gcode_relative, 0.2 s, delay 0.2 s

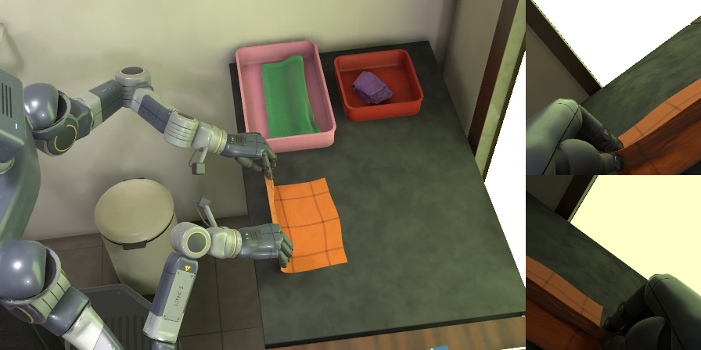R 564 -90 75, 39 9 -92, 92 5 40, 0, tips 14 44 124, 21 51 126, 2 49 126, -12 46 121, -27 49 109. L 560 130 76, 39 -9 -92, -92 6 -40, 0, tips 14 -48 124, 24 -53 127, 4 -51 126, -13 -47 122, -28 -49 109. Base. Camera 485 -957 1429, 4 62 -78, 99 -12 -5

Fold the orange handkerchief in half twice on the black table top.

T1 G91 G1 X25.6 Y0.5 Z-14.1 A0.1 B7.4 C-0.2 S0.0
T2 G91 G1 X24.6 Y0.4 Z-14.1 A-0.3 B6.9 C-0.2 S0.0
